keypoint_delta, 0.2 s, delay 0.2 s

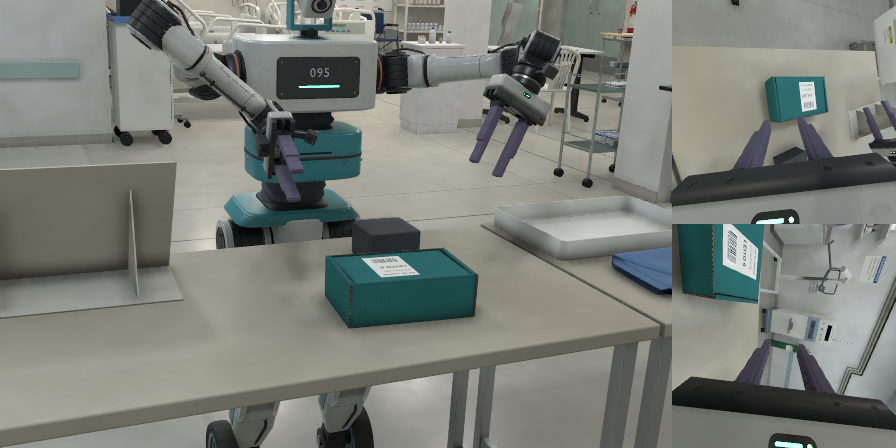R -66 371 1465, 27 31 -91, 9 -95 -30, 50. L 310 344 1558, -41 85 -34, -83 -50 -25, 50. Base. Camera 607, 1 29 96, 100 -3 0

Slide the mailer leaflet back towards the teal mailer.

R500467500 L500468500 B500500500
